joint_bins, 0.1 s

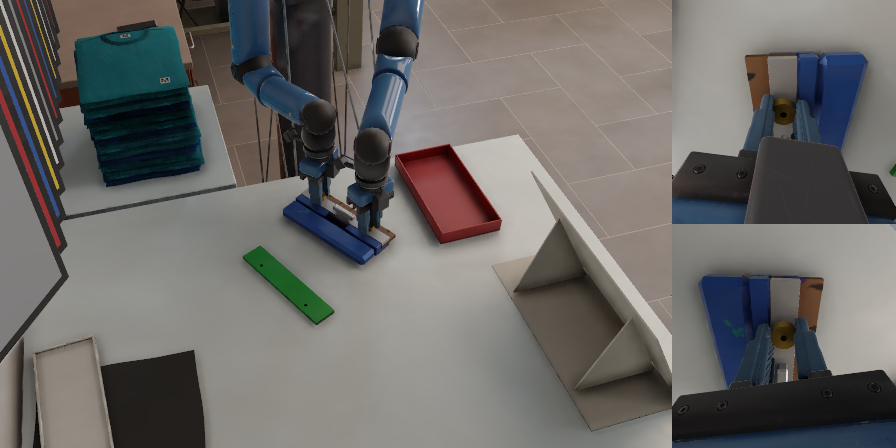R joints -2 -13 119 0 -105 -28, 348 -209 44, 0 0 -100, -50 87 0, 25. L joints -43 36 54 0 -89 48, 491 -163 43, 0 0 -100, 10 -99 0, 23. Torso joints 677. Camera 1445 -810 1186, -61 36 -70, 51 86 0

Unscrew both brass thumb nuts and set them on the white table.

128 128 128 128 128 89 38 128 128 128 128 128 168 37 128
